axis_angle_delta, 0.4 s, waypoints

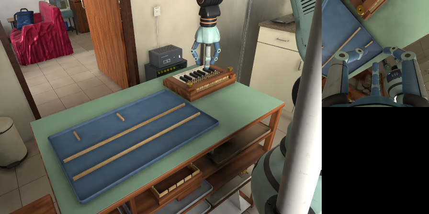R 454 -86 1052, 1 0 -100, -93 -37 -1, 44, tips 0 -30 147, 26 15 146, -26 15 146. Base. Camera -159 542 1415, 70 -46 -55, -57 -82 -5

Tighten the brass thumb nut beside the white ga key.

position: -8.7 1.6 -0.1; rotation: 0.08 0.35 0.93 2.7; gripper: 4.4; thumb: 0.0 0.0 0.0; index: 0.0 0.0 0.0; middle: 0.0 0.0 0.0
base: 0.0 0.0 0.0
